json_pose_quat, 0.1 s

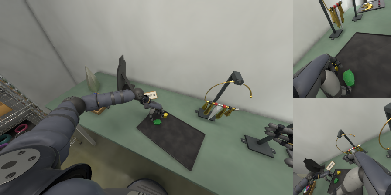R 334 -279 355, 20 94 -28, 95 -26 -16, 96, tips 15 -12 123, 21 106 124, 4 106 125, -13 107 122, -28 104 102. L 508 77 58, -24 -17 -96, -58 81 0, 38, tips 15 -10 125, 15 -83 126, 7 -43 74, -10 -40 66, -21 -39 60. Base. Camera 128 25 619, 68 22 -70, 31 -95 0
{"right": {"position": [0.334, -0.279, 0.355], "rotation": [0.414, -0.663, -0.448, -0.434], "gripper": 0.096, "thumb": [0.015, -0.012, 0.123], "index": [0.021, 0.106, 0.124], "middle": [0.004, 0.106, 0.125], "ring": [-0.013, 0.107, 0.122], "little": [-0.028, 0.104, 0.102]}, "left": {"position": [0.508, 0.077, 0.058], "rotation": [0.141, 0.301, -0.942, 0.043], "gripper": 0.038, "thumb": [0.015, -0.010, 0.125], "index": [0.015, -0.083, 0.126], "middle": [0.007, -0.043, 0.074], "ring": [-0.010, -0.040, 0.066], "little": [-0.021, -0.039, 0.060]}, "base": [0.000, 0.000, 0.000]}

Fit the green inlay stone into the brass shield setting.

{"left": {"position": [0.504, 0.073, 0.047], "gripper": 0.040, "thumb": [0.015, -0.009, 0.125], "index": [0.015, -0.084, 0.126], "little": [-0.021, -0.039, 0.059]}}
